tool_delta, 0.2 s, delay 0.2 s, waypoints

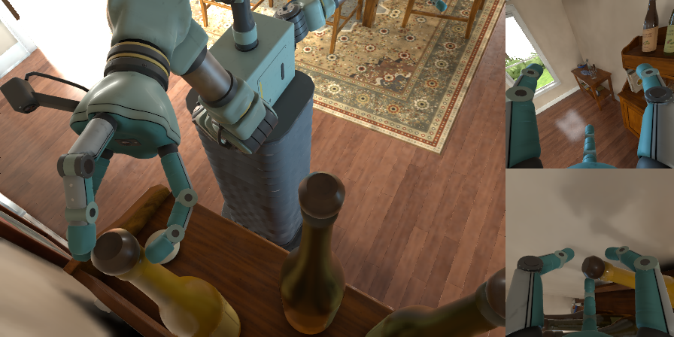R -150 265 103, -6 21 -98, 2 98 21, 56, tips 0 -35 146, 31 17 146, -33 19 146. L 375 487 764, 49 10 -86, -84 -21 -50, 142, tips 0 82 147, 71 -41 147, -71 -41 147. Camera 2057, -10 84 53, 99 11 0

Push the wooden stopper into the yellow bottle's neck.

R501515494500500500505t500496500i503502500m499501500 L500500500500500500500
